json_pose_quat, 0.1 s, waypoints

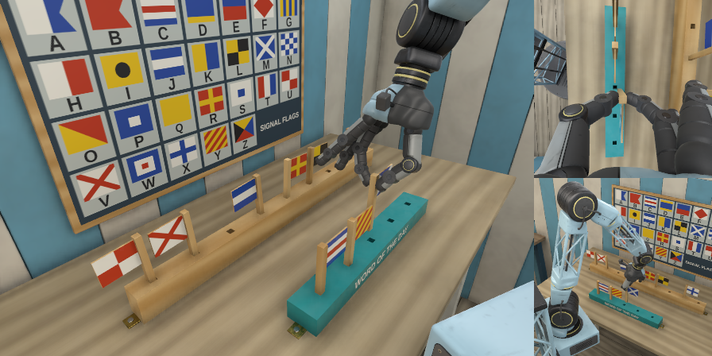R 464 80 176, -8 35 -94, 92 39 7, 6, tips 0 -17 175, 30 108 170, 0 12 177, -30 95 176. Base. Camera 8 474 476, 83 -31 -46, -37 -93 -4
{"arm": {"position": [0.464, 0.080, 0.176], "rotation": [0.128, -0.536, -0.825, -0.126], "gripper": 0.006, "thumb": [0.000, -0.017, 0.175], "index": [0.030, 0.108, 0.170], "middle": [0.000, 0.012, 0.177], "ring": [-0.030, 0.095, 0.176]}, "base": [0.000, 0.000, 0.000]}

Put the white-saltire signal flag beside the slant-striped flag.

{"arm": {"position": [0.451, 0.081, 0.168], "gripper": 0.000, "thumb": [0.000, -0.006, 0.170], "middle": [0.000, -0.008, 0.168], "ring": [-0.030, 0.096, 0.176]}, "base": [-0.001, 0.000, 0.000]}
